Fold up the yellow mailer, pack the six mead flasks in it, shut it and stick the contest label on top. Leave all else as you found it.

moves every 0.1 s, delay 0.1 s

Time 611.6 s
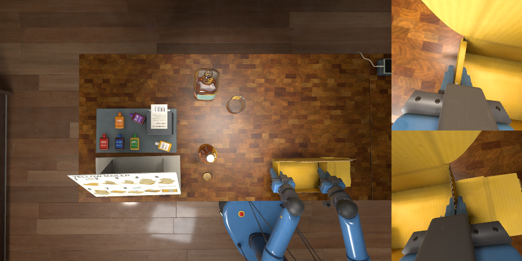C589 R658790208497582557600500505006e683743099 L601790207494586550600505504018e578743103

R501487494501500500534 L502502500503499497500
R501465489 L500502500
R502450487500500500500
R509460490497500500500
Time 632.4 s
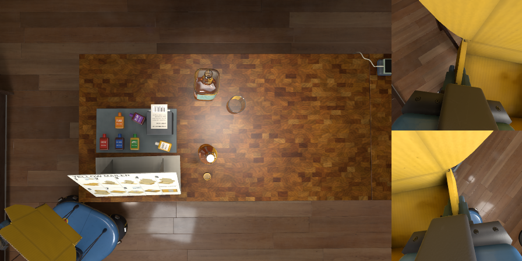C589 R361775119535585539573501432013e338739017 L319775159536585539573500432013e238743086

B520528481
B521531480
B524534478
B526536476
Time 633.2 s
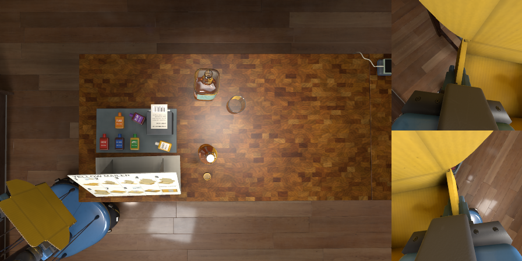C589 R353775141541585533562501422013e316739042 L317775186541585533562501422013e226743124

B534547468
B535549467
B537551466
B539552465
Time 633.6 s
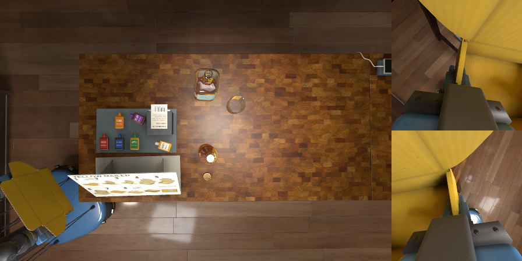C589 R349774156544585529554501416013e303739061 L318774205544585529554501416013e222743152

B539553464
B540555464
B541556463
B542557461
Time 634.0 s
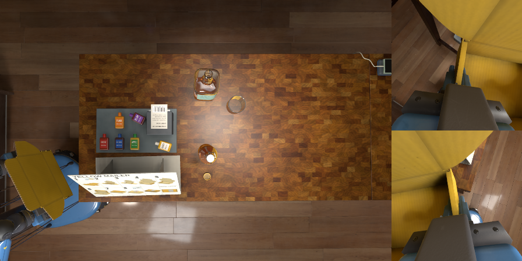C589 R346775174547585524544501410013e290739085 L321774226547585524544501410013e220743184

B542557461
B543558461
B543559460
B544559460
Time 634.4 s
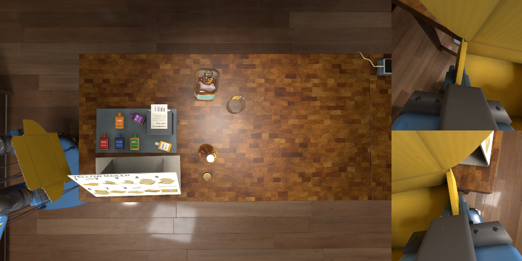C589 R346774192549585519534501406013e279739112 L326774246549585518534500406013e222743219

B544559460
B544559460
B543559460
B543559460
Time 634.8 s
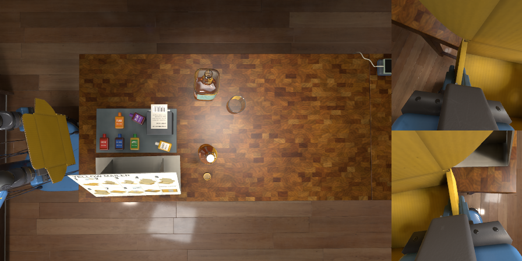C589 R349775214551585512521501402013e272739141 L337775271551585511521500402013e228743255

B543559461
B543558461
B542557461
B541556462
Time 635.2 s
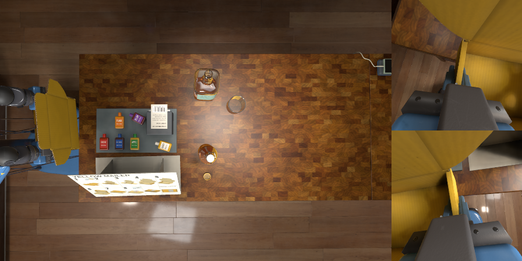C589 R353774233552585505509501400013e268739170 L348775291552585505508500400013e239743289

B540555463
B540553464
B539552465
B537551466
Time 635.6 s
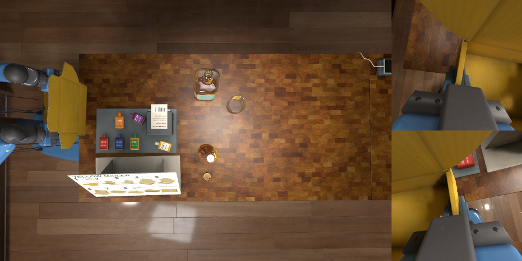C589 R360774251553585499497501400013e268739198 L362775308553585499497500400013e253743319

B535549467
B534547468
B533545469
B532544471
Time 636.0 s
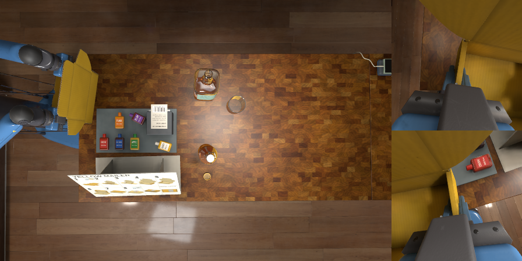C589 R367775265552585494487501401013e270739223 L375775322552585493487500401013e268743345

B530541473
B528539474
B526537475
B524534477
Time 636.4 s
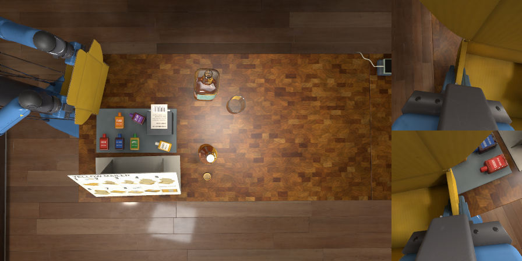C589 R375775277551585489478501402013e275739243 L387775333551585489478500402013e283743365

B522531479
B520528481
B518526483
B516523485
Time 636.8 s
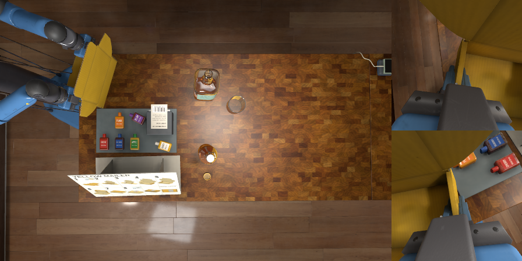C589 R381775285551585486472501404013e279739258 L397775340550585486472500404013e295743379

B514520487
B512517489
B509514491
B507510493
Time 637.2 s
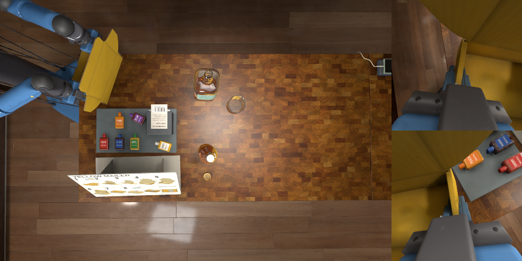C589 R385775290550585484469501405013e282739268 L403775345550585484469500405013e304743388

B505507495
B503504497
hold
hold
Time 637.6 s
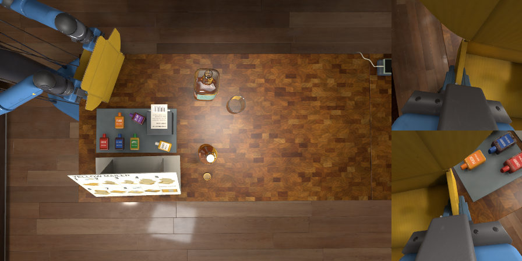C589 R386775291550585483467501406013e283739272 L405775346550585483467500406013e307743391

R497514499 L497513498500500499500
R495528498 L495527498500501500500
R497529498 L497529498
R500524498 L499525498
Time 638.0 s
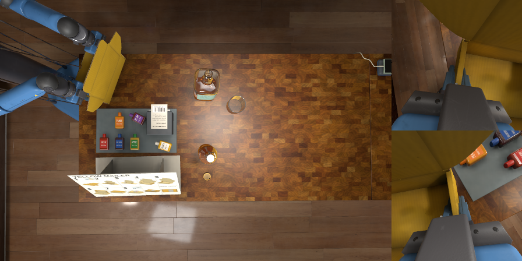C589 R385783291550585483467501406013e282738271 L404782345550585483467501406013e305743392

R502518499 L501518498
R503512499499500500515 L502512499499500500515
L502505499
hold
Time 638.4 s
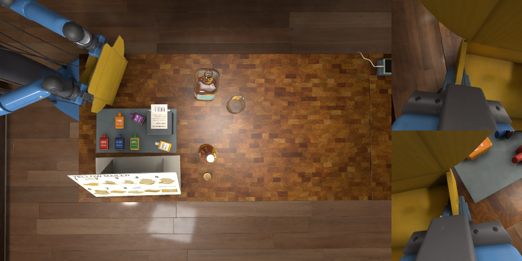C589 R385789290550585483467500406013e281738271 L405790344549585483467500406013e305743392

hold
R501501500500500500500
R501501500
R500498500500500500500 L498498501501500501500
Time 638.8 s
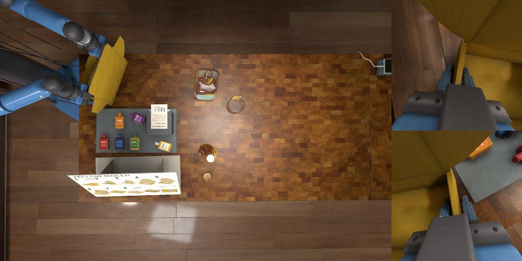C589 R385789290549585483467500406028e282738272 L405789344549585482467500406028e305743392

R493484503502500505500 L492484503502500505500
R485468506503500510500 L486468505503500509500
R482461507504500512500 L482461507504500512500
R483463506504500511500 L482463507505500512500
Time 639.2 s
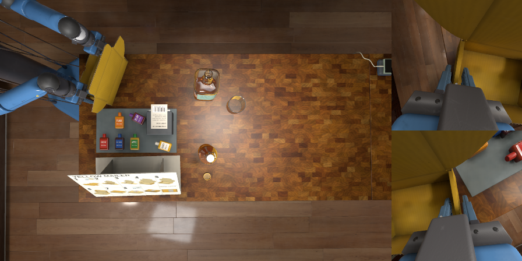C589 R381780292540590486467500406028e283739272 L400780346541590485467500406028e306743392

R489477504503500507500 L490477504503500507500
R497493501501500503500 L497493501501500503500
R500499500
hold
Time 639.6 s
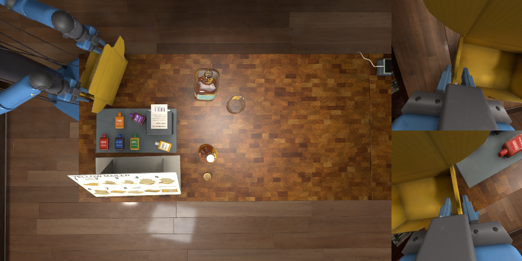C589 R377772293533594489467500406028e286740274 L396772347532594488467500406028e310743389

R499497499500499500537 L499496502500500500507
R496484491500495500500 L496481512501497501500
R493472482500490501500 L491467524501495503500
R490477472499483502500 L488474531501494504500
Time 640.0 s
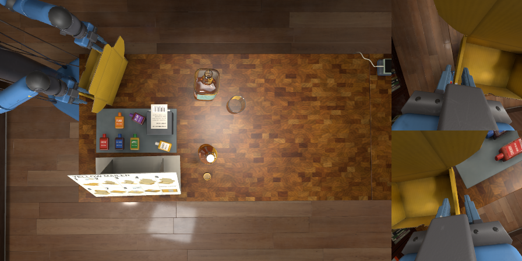C589 R376767290533594491473500404044e285740274 L395767351531594490470500405028e311743389

R489488464498478503500 L488489534501492503500
R488493460498476503500 L487496536501492503500
R490494460498474502500 L486498539501492504500
R497496460497470501500 L484500545501490503500
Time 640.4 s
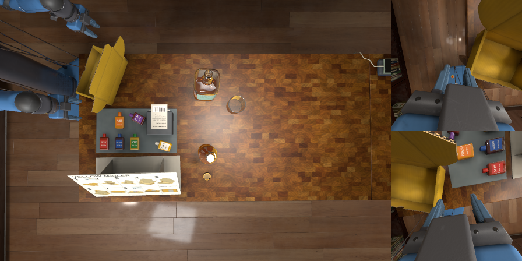C589 R372762276531595499501498400065e282739285 L390761364528596493479499402035e307743391

R503499460495468501500 L483503549501488502500
R509500464492466499500 L484510546501489504500
R515500472489464496500 L486515538501492506500
R526500483488464495500 L491510522501495504500
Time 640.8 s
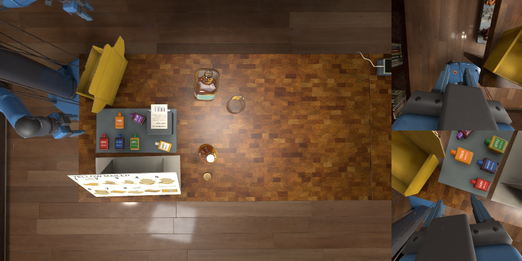C589 R374761258530595507554489417065e294742291 L382764387522597498496499400035e297742391

R538500494489464497500 L497504508
R550502505490463499500
R557505514491463500500
R556510518493465502500
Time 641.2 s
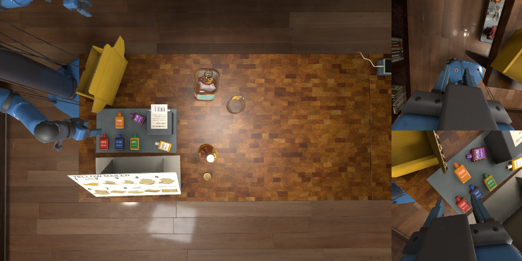C589 R392762257529595509590476462065e308743282 L380766390520598499499500400035e296742390

R548515517495470504500
R529523512499481508500
R509529506501491511500
R499521501501497507500
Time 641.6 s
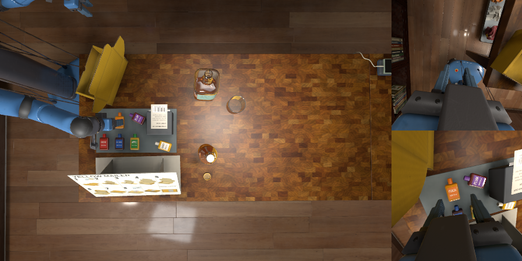C589 R410771264515598514599485500065e328741277 L380766390520598500499500400035e296742390

R498507500501500502500
hold
hold
hold
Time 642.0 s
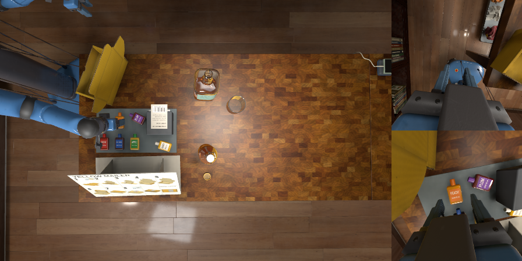C589 R409774264511598515599489501065e330741276 L380766390520598500499500400035e296742390

hold
hold
L501499500
hold
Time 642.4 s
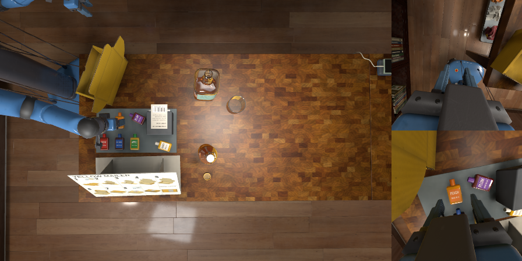C589 R409774264511598515599489501065e330741276 L380766390520598500499500400035e296742390

hold
hold
R499514500
R498528500500500501500
R498530500
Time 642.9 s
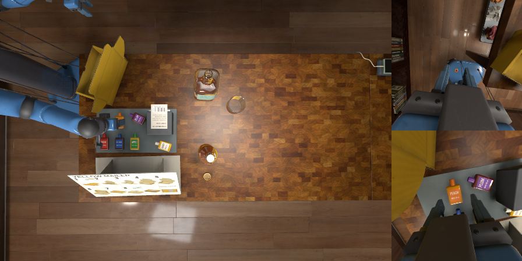C589 R409777264511598515599489501065e329741276 L381766390520598500499500400035e296742390

R499524500
R500517500
R500511500
R500505500
